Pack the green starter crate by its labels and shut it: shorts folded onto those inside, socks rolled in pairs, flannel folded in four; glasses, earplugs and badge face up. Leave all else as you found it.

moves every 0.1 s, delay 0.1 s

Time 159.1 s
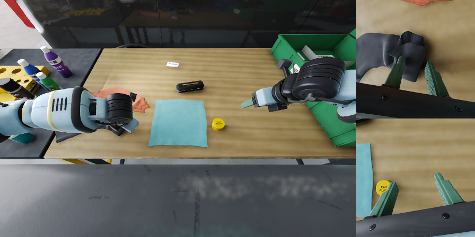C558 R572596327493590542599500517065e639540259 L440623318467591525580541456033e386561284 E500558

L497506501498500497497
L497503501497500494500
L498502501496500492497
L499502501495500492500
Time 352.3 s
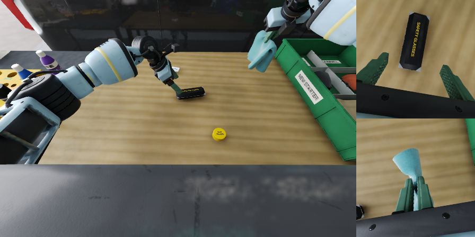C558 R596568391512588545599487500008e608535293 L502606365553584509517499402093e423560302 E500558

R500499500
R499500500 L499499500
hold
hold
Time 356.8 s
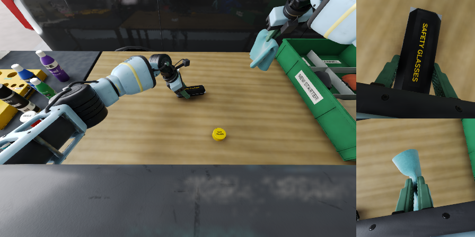C558 R597568392513588546599486499008e607535293 L512622368553584509517500401055e437567302 E500558

L500474500
L500476500
L500484500
hold
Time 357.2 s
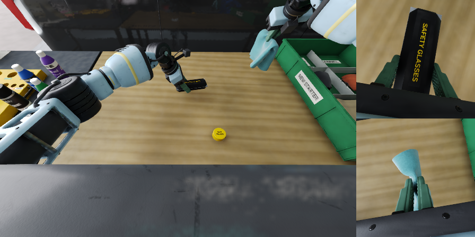C558 R597568392513588546599486499008e607535293 L512611368554584509517500401055e435562303 E500558

hold
hold
hold
L494496504500492500500
L488492509500485500500
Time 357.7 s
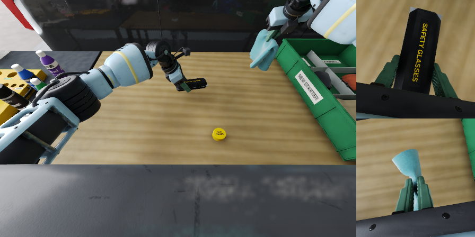C558 R597568392513588546599486499008e607535293 L512611368553584510519500402055e434561303 E500558

L485490511501482500500
L485491510500482500500
L486491510500483500500
L486490510500483500500
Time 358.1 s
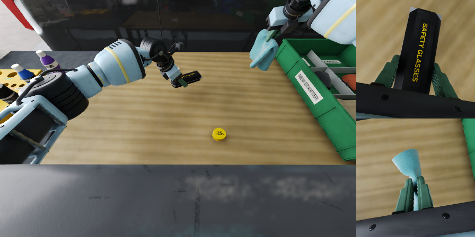C558 R597568392513588546599486499008e608535293 L505607373549584524544500410055e427559303 E500558

L485490510500482500500
L484490510500482500500
L485491510500482500500
L485491510500482500500e494489501
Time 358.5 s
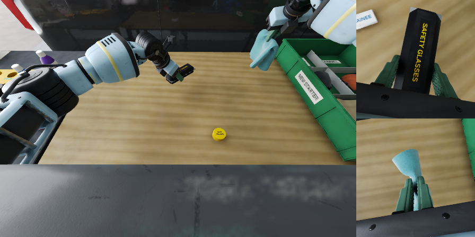C558 R597568392513588546599486499008e608535293 L499602377541584536567500426055e422556303 E500558

L485491509500482500500
L484490509500483500500
L484490509500483500500
L485490509500482501500
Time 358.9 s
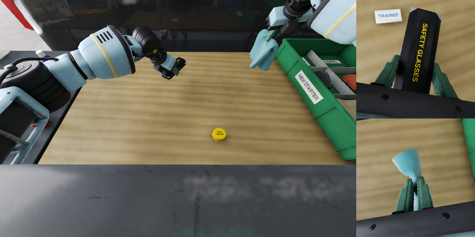C558 R597568392513588546599486499008e607535293 L492598381530584546584500446055e420552303 E500558

L485490509500482501500
L485491508500482500500
L484491508500482500500
L484490508500483500500
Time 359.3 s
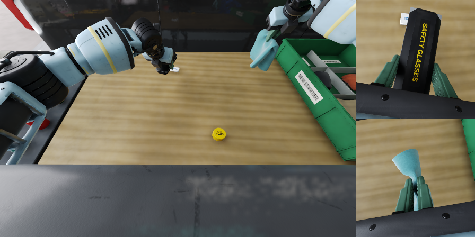C558 R597568392513588546599486499008e607535293 L485594385516584552596500471055e420549304 E500558

L484490509501483500500
L484491508500482500500
L485491508500482501500
L485490508500483501500
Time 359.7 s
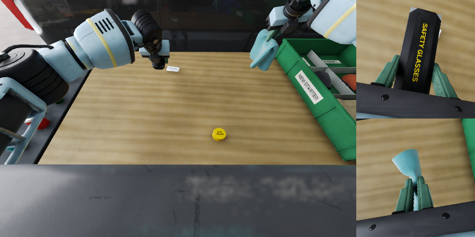C558 R597568392513588546599486499008e608535293 L478590388501584554600500498055e422546304 E500558

L484490507500482500500
L485491506500483500500
L491494504501490500500
hold
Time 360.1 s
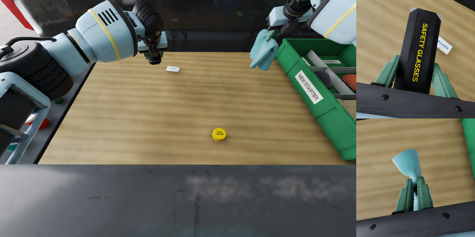C558 R597568392513588546599486499008e608535293 L471586391488584553597500523055e427543305 E500558

hold
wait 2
B500499500
B501497500
B502494500
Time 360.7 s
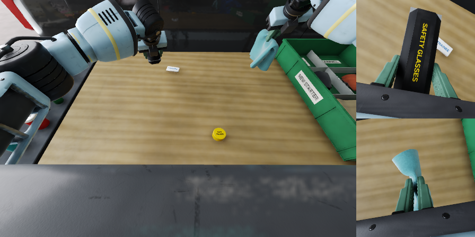C558 R597568392513588546599486499008e608535293 L471586392487584553597500524055e427543305 E500558

B502491500
B502489500
R501500500 B503487500
B504485500
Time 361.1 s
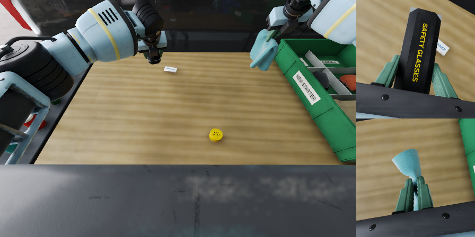C558 R597568392513588546599486499008e607535293 L471586392487584553597500524055e426543305 E500558

B505484500
B505482501
B505479501
B506476500
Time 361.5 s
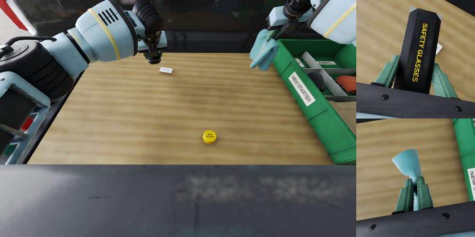C558 R597568392513588546599486499008e607535293 L471586392487584553597500524055e426543305 E500558

B506475500
B507473500
B507472500
B508470500
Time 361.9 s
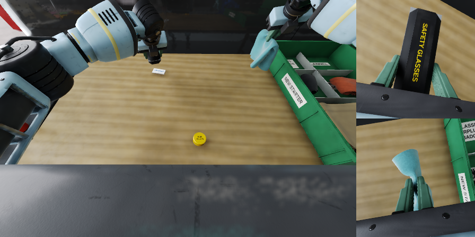C558 R597568392513588546599486499008e606535293 L471586392487584553597500524055e426543305 E500558

B508469501
B508467501
B509466500
B509465500
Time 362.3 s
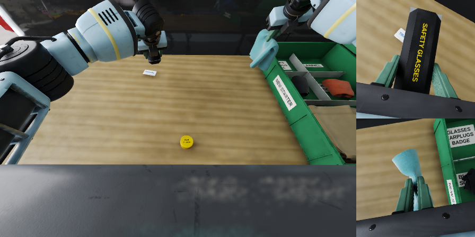C558 R597568392513588546599486499008e606535293 L471586392487584553597500524055e425543305 E500558

B509464500
B509463501
B510462501
B510461500
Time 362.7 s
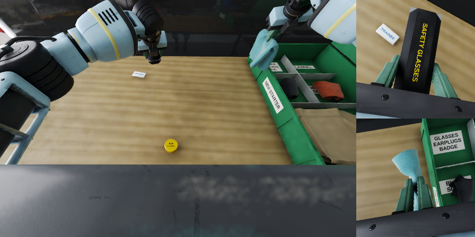C558 R597568392513588546599486499008e605535293 L471586392487584553597500524055e425543305 E500558

B510461500
B510461500
B510461500
B510460501
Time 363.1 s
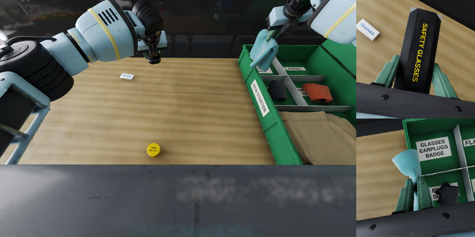C558 R597568392513588546599486499008e605535293 L471586392487584553597500524055e425543305 E500558

B510460501
B510460500
B510460500
B510461501
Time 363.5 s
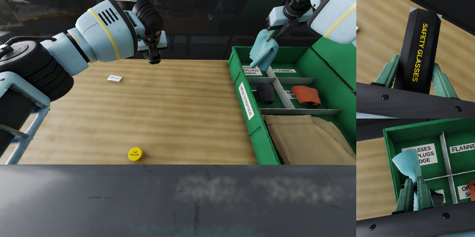C558 R597568392513588546599486499008e605535293 L471586392487584553597500524055e425543305 E500558

B510461501
B510462500
B509463500
B509464500
